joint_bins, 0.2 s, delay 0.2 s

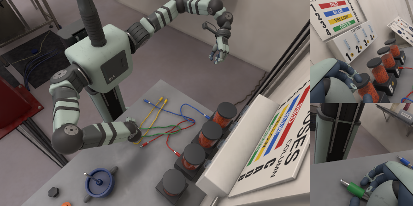R joints 107 31 47 117 38 -39 -120, 265 -125 0, -35 -24 -91, -55 83 -1, 14, tips 14 21 91, 14 58 91, 6 37 62, -8 33 56. L joints 151 77 46 97 44 -47 -75, 467 303 284, -2 -53 -85, -76 57 -33, 14, tips 14 -21 90, 14 -58 92, 6 -36 63, -8 -34 55. Torso joints 729. Base. Camera 675 -316 861, -38 40 -83, 75 66 -3

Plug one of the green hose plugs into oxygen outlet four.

128 128 128 128 128 128 129 46 128 128 128 128 128 128 128 128 128 128 128 128 128 128 128 128 128 128 128 44 128 128 128 128 128 128 128 128 128 128 128 128 128 128 128 128
